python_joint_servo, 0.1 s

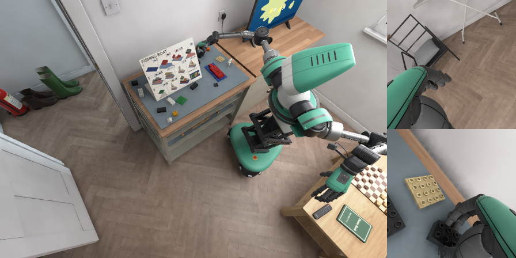R joints 67 104 -66 82 77 -46 38, 431 -724 33, 1 -1 -100, 67 -74 1, 29, tips 15 24 125, 24 68 125, 7 68 126, -10 40 66, -22 39 59. L joints 95 145 -43 131 104 -83 33, 245 500 265, 0 1 -100, -77 -64 0, 96, tips 15 12 123, 21 -106 124, 4 -106 125, -13 -107 122, -28 -104 102. Torso joints 145. Base. Camera 865 476 1054, -16 -44 -88, -96 26 4
right.servo_j([1.172, 1.807, -1.150, 1.427, 1.350, -0.808, 0.664])
right.gripper.move(0.029)
right.move_thumb(0.015, 0.024, 0.125)
right.move_index(0.024, 0.068, 0.125)
right.move_middle(0.007, 0.068, 0.126)
right.move_ring(-0.010, 0.040, 0.066)
right.move_little(-0.022, 0.039, 0.059)
left.servo_j([1.657, 2.530, -0.746, 2.283, 1.820, -1.450, 0.581])
left.gripper.move(0.096)
left.move_thumb(0.015, 0.012, 0.123)
left.move_index(0.021, -0.106, 0.124)
left.move_middle(0.004, -0.106, 0.125)
left.move_ring(-0.013, -0.107, 0.122)
left.move_little(-0.028, -0.104, 0.102)
torso.move(0.145)
base.move(0.000, 0.000, 0.000)

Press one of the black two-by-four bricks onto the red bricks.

right.servo_j([1.171, 1.808, -1.151, 1.428, 1.350, -0.807, 0.665])
right.gripper.move(0.012)
right.move_thumb(0.016, 0.036, 0.122)
right.move_index(0.023, 0.063, 0.124)
right.move_middle(0.007, 0.061, 0.123)
right.move_ring(-0.010, 0.040, 0.063)
right.move_little(-0.021, 0.039, 0.056)
